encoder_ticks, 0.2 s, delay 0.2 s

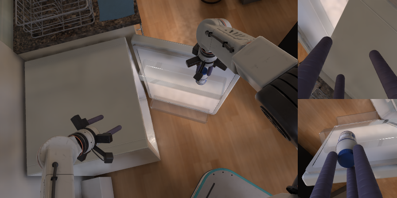R joints 150 -8 -33 114 45 -55 2, 517 -440 926, 0 0 -100, 59 81 0, 32. L joints 135 11 34 82 13 -57 34, 687 -44 1001, 4 -51 -86, -3 86 -51, 72. Torso joints 655. Camera 409 -34 1744, 27 -22 -94, -84 -54 -11
3753,1955,1669,3340,2565,1424,2076,32,3581,2170,2440,2982,2200,1402,2440,72,655

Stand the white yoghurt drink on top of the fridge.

3771,1880,1755,3293,2588,1354,2413,0,3461,2267,2497,3013,2209,1529,2284,72,655
